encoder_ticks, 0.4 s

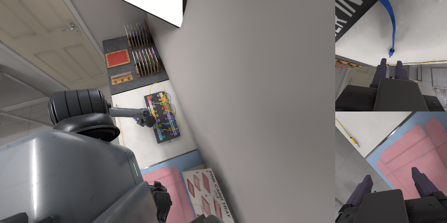R joints -48 14 -32 132 -20 -90 -1, 39 -55 228, -22 17 -96, 78 -57 -28, 94. L joints -25 31 -15 87 -45 -92 13, 91 435 65, -41 56 -72, -81 -59 0, 24. Torso joints 706. Head 64 68. Camera 185 51 994, 16 34 -93, 90 -44 0
1501,2207,1681,3548,1817,1026,2036,94,1763,2406,1873,3043,1535,998,2201,24,706,2776,2822

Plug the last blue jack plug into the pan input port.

1501,2207,1681,3548,1817,1026,2036,94,1807,2463,1761,2948,1588,1102,2221,24,706,2775,2822
